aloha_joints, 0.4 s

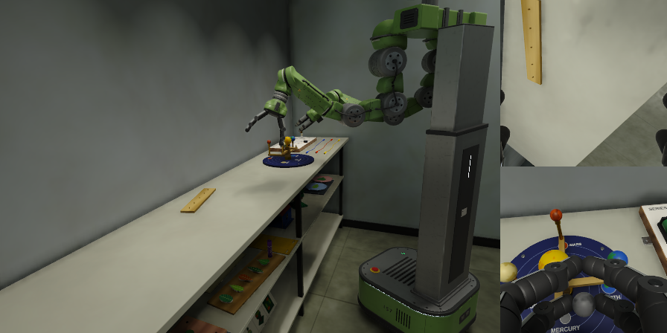R joints -42 11 39 67 144 78 -96, 613 200 198, 71 33 -62, 42 -91 0, 0, tips 19 -7 146, 18 6 146, -18 15 147, -18 -16 147. L joints 60 -7 74 63 122 128 125, 293 676 246, 4 49 -87, -54 -72 -43, 126, tips 18 74 147, 18 -74 147, -18 -74 147, -18 74 147. Torso joints 693. Base. Camera -691 1371 437, 82 -51 -25, -54 -84 -7
[1.052, -0.126, 1.286, 1.106, 2.129, 2.231, 2.186, 1.00, 0.018, 0.074, 0.147, 0.018, -0.074, 0.147, -0.018, -0.074, 0.147, -0.018, 0.074, 0.147, -0.725, 0.184, 0.676, 1.173, 2.507, 1.369, -1.677, 0.00, 0.019, -0.007, 0.146, 0.018, 0.006, 0.146, -0.018, 0.015, 0.147, -0.018, -0.016, 0.147, 0.693, 0.000, 0.000, 0.000]

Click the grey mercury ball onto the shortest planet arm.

[1.052, -0.126, 1.286, 1.106, 2.130, 2.230, 2.187, 1.00, 0.018, 0.074, 0.147, 0.018, -0.074, 0.147, -0.018, -0.074, 0.147, -0.018, 0.074, 0.147, -0.726, 0.016, 0.692, 1.299, 2.562, 1.330, -1.708, 0.00, 0.019, -0.005, 0.145, 0.018, 0.003, 0.144, -0.018, 0.010, 0.145, -0.018, -0.010, 0.144, 0.693, 0.000, 0.000, 0.000]
